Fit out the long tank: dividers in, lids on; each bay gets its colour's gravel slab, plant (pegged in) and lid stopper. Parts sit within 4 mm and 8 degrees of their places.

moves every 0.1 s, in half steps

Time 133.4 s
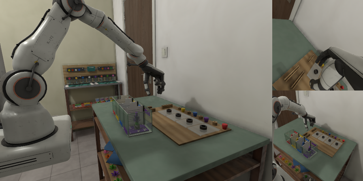C511 R531557490506599486583502555066t521523677i533612678m509609678r486557594l470555584e437449408

R604530485510494504500t500509500i500488500m500488500
R604532485510494504500t500509500i500487500m500488500
R607532485511492502500t500510500i500487500m500489500
R607532485511492502500t500510500i500494500m500495500
R607532485511492502500t500509500i500494500m500496500
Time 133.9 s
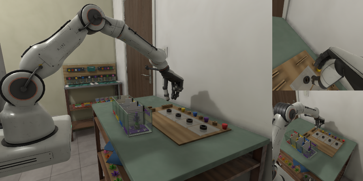C511 R558566488501600494579502561034t521537677i533594678m509592678r486557594l470555584e456463410

R600534487511492502500t500503499i500496499m500497499r500500499
R576534490509494502500t500501500i500497500m500498500r499500500
R549530493t500502499i500498499
R521516497t501509498i500496499m500497499r500500497l500501498
R505504497503500497500t500501500i500499500m500499500r501500500l501500500
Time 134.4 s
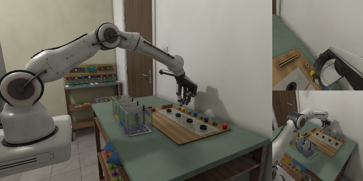C511 R575575486498600499576502565024t522544676i533589677m509589678r486557593l470555584e469478411

Rt500503499i500498500m500498499r500500499l500500499
R500496497t499496502i500502501m500502501r500500502l500500501
R500502497t500498501l500500501
R500518497r500500501
R498534496i500501500
